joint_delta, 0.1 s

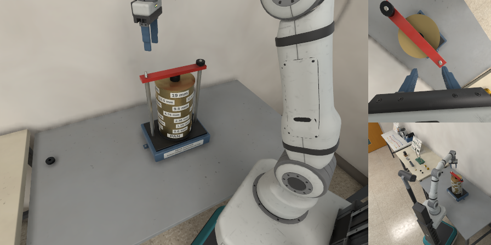R joints 0 20 73 0 87 152, 604 2 1236, 0 0 -100, -47 88 0, 54. Torso joints 508. Base. Camera 128 404 1489, 45 -55 -70, -76 -65 3

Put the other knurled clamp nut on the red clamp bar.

R501498503500499500500 B517496552
